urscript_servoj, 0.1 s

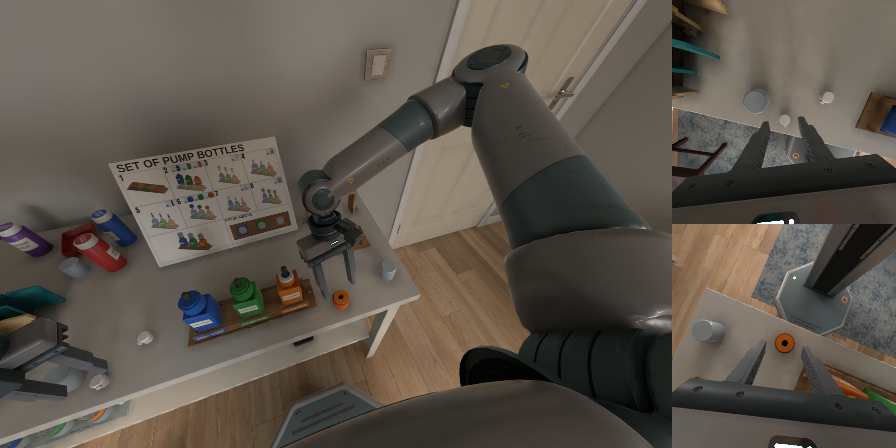R joints 106 27 -119 127 -74 68 76, 397 -118 867, -29 -7 -96, -25 97 0, 66. L joints 89 86 -99 139 -99 83 -104, 377 417 859, 0 0 -100, 39 -92 0, 52. Torso joints 658. Base. Camera 152 -24 1383, 64 -22 -74, -32 -95 1
servoj([1.8440, 0.4688, -2.0684, 2.2175, -1.2908, 1.1849, 1.3200]) # right
rq_move(123) # right
servoj([1.5453, 1.5049, -1.7248, 2.4271, -1.7218, 1.4425, -1.8127]) # left
rq_move(151) # left
set_torso([0.658])
set_base([0.000, 0.000, 0.0000])

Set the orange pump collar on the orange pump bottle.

servoj([1.7994, 0.4567, -2.0962, 2.2231, -1.3547, 1.1564, 1.3521]) # right
set_base([0.000, 0.000, -0.0003])
